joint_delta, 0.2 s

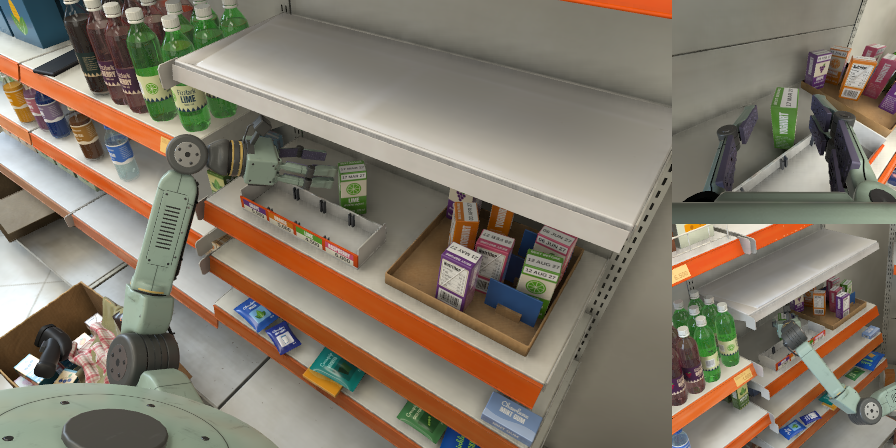R joints -55 85 39 80 62 78 31, 809 44 881, 43 -85 -29, -89 -45 0, 62. Torso joints 280. Base. Camera 70 -172 1417, 72 19 -67, 22 -97 -4

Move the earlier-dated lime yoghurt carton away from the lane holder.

R451498520603563420389501 B500500500
